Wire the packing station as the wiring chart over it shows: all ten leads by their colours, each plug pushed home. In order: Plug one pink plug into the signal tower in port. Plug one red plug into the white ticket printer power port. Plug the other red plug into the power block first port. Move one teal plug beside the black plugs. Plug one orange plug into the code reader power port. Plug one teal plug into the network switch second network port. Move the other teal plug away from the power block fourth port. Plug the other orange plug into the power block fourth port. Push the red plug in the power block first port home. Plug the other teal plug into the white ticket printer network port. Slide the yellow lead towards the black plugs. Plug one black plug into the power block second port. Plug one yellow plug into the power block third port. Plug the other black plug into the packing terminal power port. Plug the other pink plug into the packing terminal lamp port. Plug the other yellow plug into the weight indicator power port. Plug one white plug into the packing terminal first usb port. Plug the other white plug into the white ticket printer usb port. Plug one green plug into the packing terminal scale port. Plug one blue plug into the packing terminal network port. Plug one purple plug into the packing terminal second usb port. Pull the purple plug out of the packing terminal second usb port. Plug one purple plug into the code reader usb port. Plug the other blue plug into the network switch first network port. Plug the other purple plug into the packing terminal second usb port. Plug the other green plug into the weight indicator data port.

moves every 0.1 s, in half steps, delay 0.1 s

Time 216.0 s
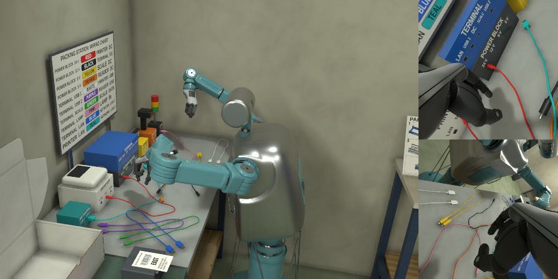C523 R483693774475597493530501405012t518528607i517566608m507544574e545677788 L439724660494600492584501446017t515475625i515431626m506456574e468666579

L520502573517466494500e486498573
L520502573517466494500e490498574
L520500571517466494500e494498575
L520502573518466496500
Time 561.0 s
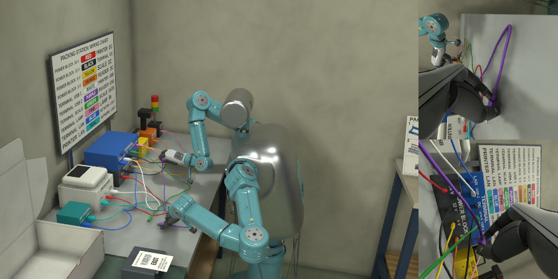C523 R457719698447549569424436487005t514533624i516560626m507545565e496652709 L467739597441580515475500403007t515469625i515438626m507456574e542705524

hold
hold
L500494500
L500484500t501499499
L498474500
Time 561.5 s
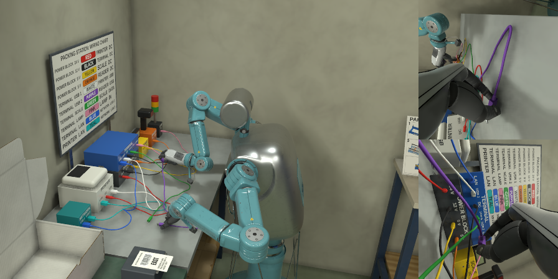C523 R457719698447549569424436487005t514533624i516560626m507545565e496652709 L467738596442580515475501403006t515468625i516438626m507456574e542705524

L500472502500502498500
L502480508499508494500t500501500
L501492514496514491500
L501498516496518489500
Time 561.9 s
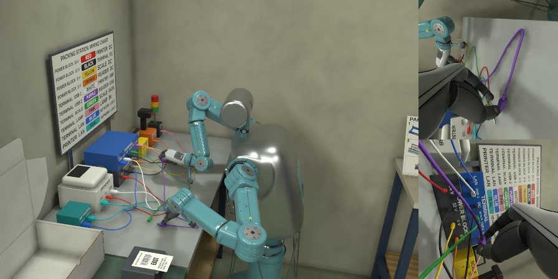C523 R457719698447549569424436487005t514533624i516560626m507545565e496652709 L467733598446582517470500405006t515468624i516438626m507456574e537702523

R500500500 L504500518496518489500
L504502520495518485500
L502506520492514481500
L501508512493508487500
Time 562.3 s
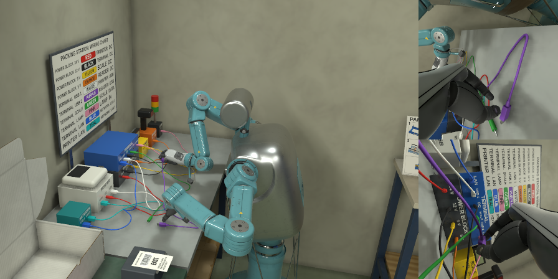C523 R457719698447549569424436487005t514533624i516560626m507545565e496652709 L468734602456587520459500409006t515468624i516438626m507456574e530697523

L500510502
L500508492
L497504486500496500500
L497504486496492501500
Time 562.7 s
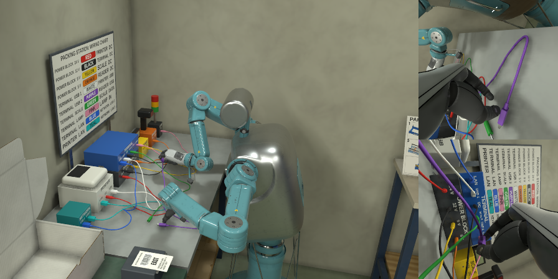C523 R457719698447549569424436487005t514533624i516560626m507545565e496652709 L468736602459589519457500410006t515468624i516438626m507456574e525695523

L497504486493492504500
L497506488487494507500
L497508488481494508500
L498508492477490507500
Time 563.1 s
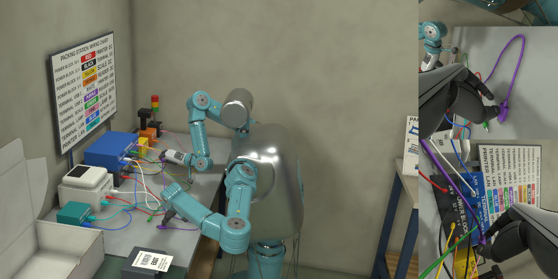C523 R457719698447549569424436487005t514533624i516560626m507545565e496652709 L468737598455589510462492408006t515468624i516438626m507456574e527695523

L497508497477488507500
L498506498483492506500t501501501
L500506498489498504500
hold
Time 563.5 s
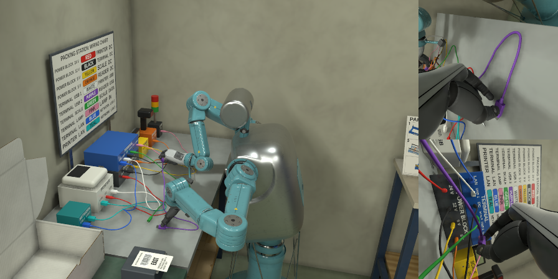C523 R457719698447549569424436487005t514533624i516560626m507545565e496652709 L467738597451587494469476408006t514468624i516438626m507456574e524693523

Lt502500501
Lt501500500
hold
Lt500498499
L498502498498500500500i500502500
L496502499494498501500t500498500
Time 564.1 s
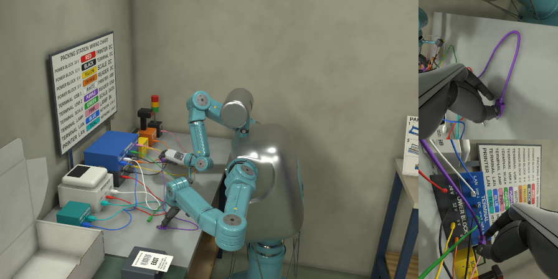C523 R457719698447549569424436487005t514533624i516560626m507545565e496652709 L467738597450587494469476408006t515468625i516438625m507456574e524693523

L495502497
L496502493498496500500
L498502490502496500500
L498502492504496499500
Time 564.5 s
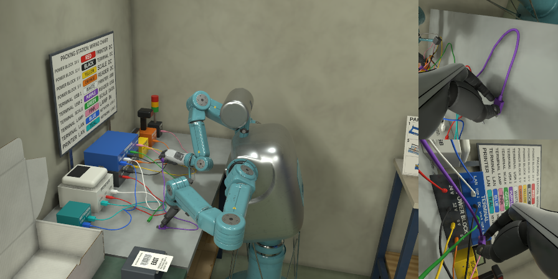C523 R457719698447549569424436487005t514533624i516560626m507545565e496652709 L466738596450586491471473408003t515466624i516440625m507456574e523693523

L498504492510494500500t500501500e524520499
L500504492515492503500e538530498
L501506494520492506500e551536497
L501508496522492508500i500499500
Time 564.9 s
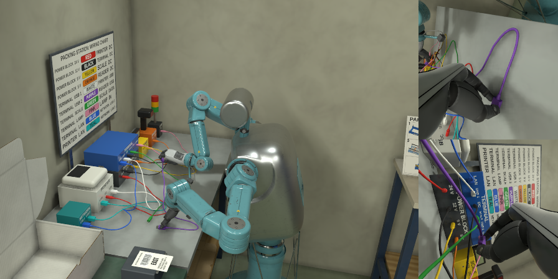C523 R457719698447549569424436487005t514533624i516560626m507545565e496652709 L466738595449586495476480405003t514466624i516440625m507456574e531698523

L501508496522492508500
L499510496522492506500
L500510498519494504500t503500500
L500510498515496503500t504499500
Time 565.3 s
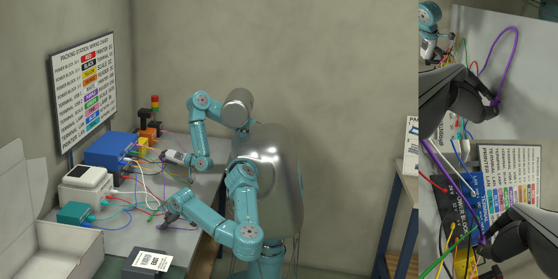C523 R457719698447549569424436487005t514533624i516560626m507545565e496652709 L466738594445583504481493402005t512468624i516439625m507456574e539703523

L498510500511498502500t505498500
L498508498504498499500
Lt502498500
hold
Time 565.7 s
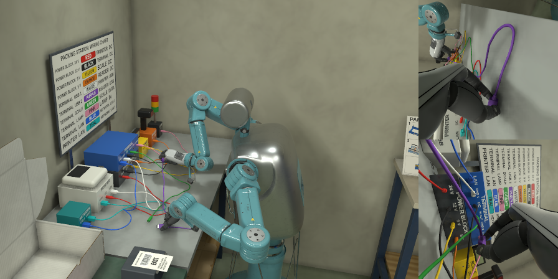C523 R457719698447549569424436487005t514533624i516560626m507545565e496652709 L466739594444582509484500401004t515468624i516440625m507456574e543705524

hold
L498506500
hold
Li499498501
Lt502498500
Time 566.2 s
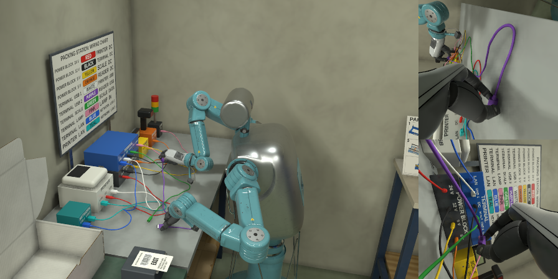C523 R457719698447549569424436487005t514533624i516560626m507545565e496652709 L466739594444582509484500401004t515467624i516440625m507456574e543705524

Rt502508498
L498506500
hold
hold
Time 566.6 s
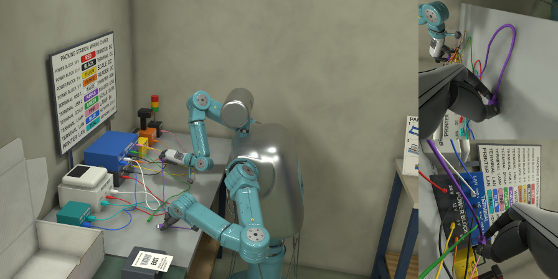C523 R457719698447549569424436487005t515533624i516560626m507545565e496652709 L466739594444582509484500401004t515467625i516440626m507456574e543705524

hold
Lt502498499
hold
Li499497500
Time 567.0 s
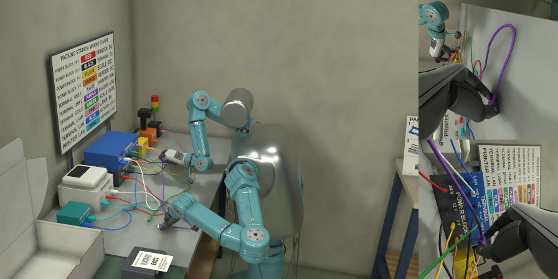C523 R457719698447549569424436487005t515533624i516560626m507545565e496652709 L466739594444582509484500401003t515466624i516440626m507456574e543705524

hold
hold
L498504502t502503500i499494501
L499502504t501510500i499487500
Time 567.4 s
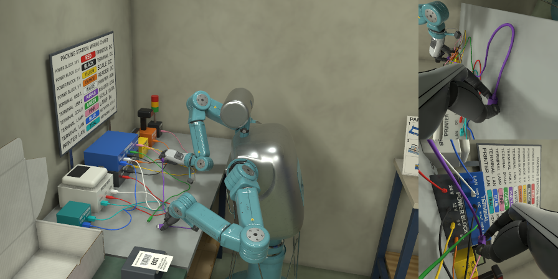C523 R457719698447549569424436487005t515533624i516560626m507545565e496652709 L466739594444582509484500401003t516466624i516440625m507456574e543705524

L501502504t501512500i499485500
L501502504t501512500i500488499
L501500504t501509501i500493500
L501500504t501502501i501498500
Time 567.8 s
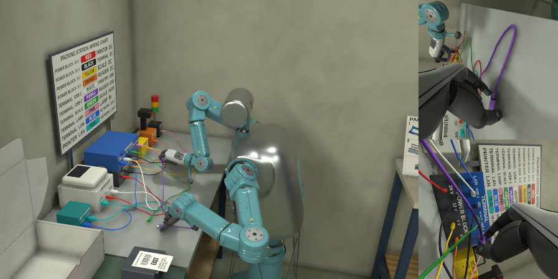C523 R457719698447549569424436487005t515533624i516560626m507545565e496652709 L466739595444582509484500401022t516477624i515424625m507456574e542705524

Lt500493500i501508500m500500498
L500502502t500486498i501514498m500500497
Lt501484497i501515498m500500497
Lt501494499i501506499m500500497
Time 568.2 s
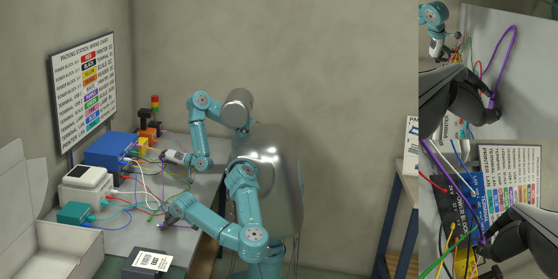C523 R457719698447549569424436487005t515533624i516560626m507545565e496652709 L467739595444582509484500401011t515470623i516433624m507456572e542704524

Lt500500501i500498501m500500497
Lt499510502i499493502m500500497
hold
L500498500t500507501m500500501
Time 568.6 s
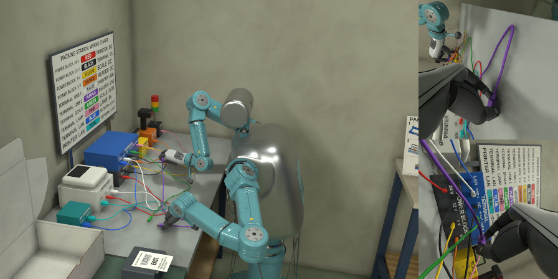C523 R457719698447549569424436487005t515533624i516560626m507545565e496652709 L467739596444582509484500401011t515470624i516434625m507456569e542704524

L498494500m500501503
L498488498t500502500m500501504
L500486498m500501504
L499482496
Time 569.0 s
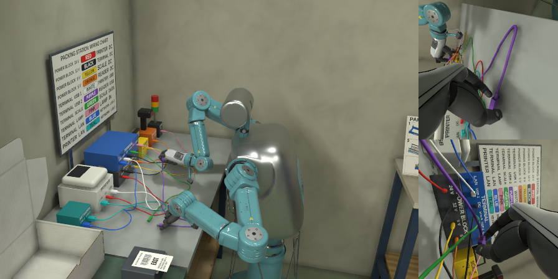C523 R457719698447549569424436487005t515533624i516560626m507545565e496652709 L466737595444582509484500401017t515475624i515430626m507457572e541704524

Rt500509498 L499480496m499499502
L500486498
hold
hold
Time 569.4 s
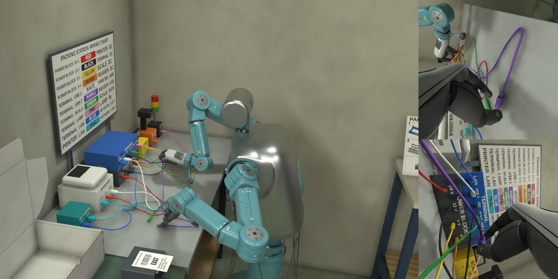C523 R457719698447549569424436487005t515533625i515560626m507545565e496652709 L467734595444582509484500401017t515476624i515430626m506457574e541704523

hold
L495502495500500502500
L490504492e498508502
L494506491
L498506490
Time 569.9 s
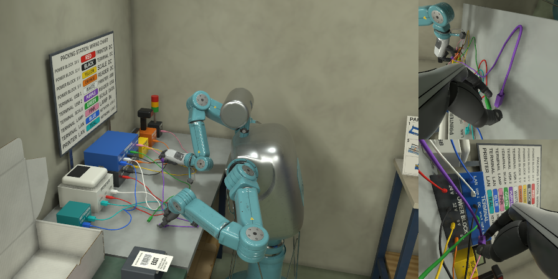C523 R457719698447549569424436487004t514533625i515560626m507545565e496652709 L466734594443582509484500401017t515476624i515430626m506456574e541705524

L499506486
L499504484500502500500
L501504484
L501504484
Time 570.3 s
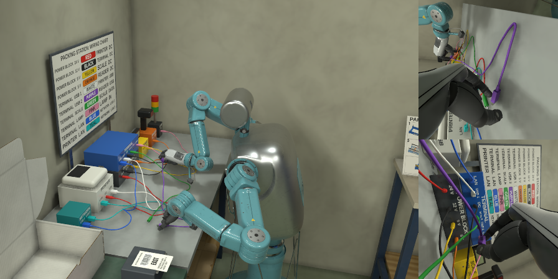C523 R457719698447549569424436487004t514533625i515560626m507545565e496652709 L465735591443582510483500401017t515476624i515430626m506456574e543706524

L499504484
L499504486
L499504488
hold
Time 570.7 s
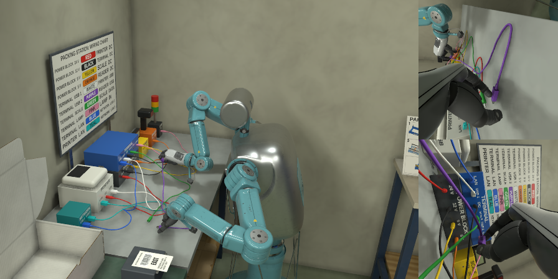C523 R457719698447549569424436487004t514533625i515560626m507545565e496652709 L465736588443582510483500401017t515476624i515430626m506456574e545707524

L499502496
Li500501500
hold
hold
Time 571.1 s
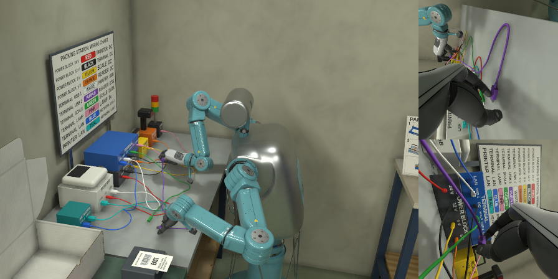C523 R457719698447549569424436487004t514533625i515560626m507545565e496652709 L465736587443582510483500401017t515476624i515430625m506456574e546707524

Li500502499
hold
hold
Li500502500
hold
hold
hold
Li500501500
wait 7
Li500500501
hold
hold
hold
hold
hold
Li500499499
hold
hold
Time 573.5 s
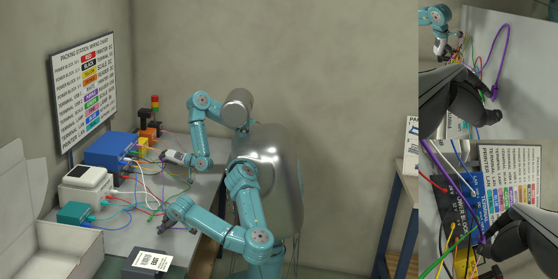C523 R457719698447549569424436487004t514533625i515560626m507545565e496652709 L465736587443582510483500401017t515476624i515431625m506456574e546707525

hold
hold
hold
hold
hold
hold
hold
Li500500501
hold
hold
hold
Li500499500
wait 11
Rt502508498 Li499498499
hold
hold
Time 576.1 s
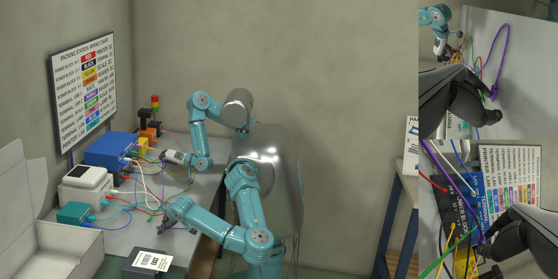C523 R457719698447549569424436487005t515533625i515560626m507545565e496652709 L465737587443582510483500401017t515476624i515431625m506456574e546707525

Li500499500
Li500501500
Li500501501
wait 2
Li500501500
Li501501500
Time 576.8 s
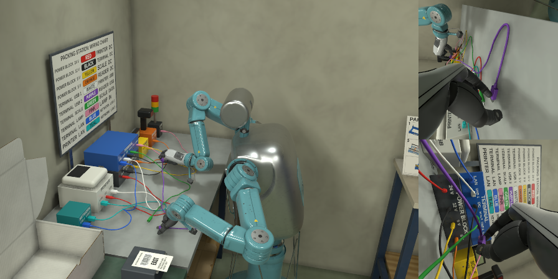C523 R457719698447549569424436487005t515533625i515560626m507545565e496652709 L465736587443582510483500401017t515476624i515430626m506456574e546707524

Li501502500
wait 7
Li500502499
hold
hold
hold
hold
hold
hold
Li500500501
hold
hold
Rt500508497 Li499499500
hold
hold
